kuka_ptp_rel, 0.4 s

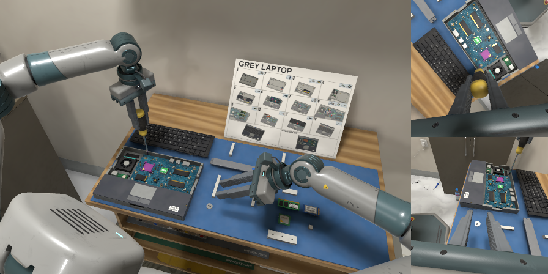R joints 84 75 -87 131 -66 42 -35, 467 -183 940, 15 78 -61, 98 -19 -1, 32. L joints 111 22 -100 84 110 -90 -66, 651 91 1017, 0 0 -100, -80 60 0, 29. Torso joints 607. Base. Camera -56 -180 1696, 69 6 -72, 8 -100 0

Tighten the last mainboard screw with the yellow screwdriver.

L: PTP_REL {A1 3.39, A2 -5.17, A3 -4.81, A4 -0.71, A5 4.61, A6 4.20, A7 48.39}
L: GRIP(19.6)
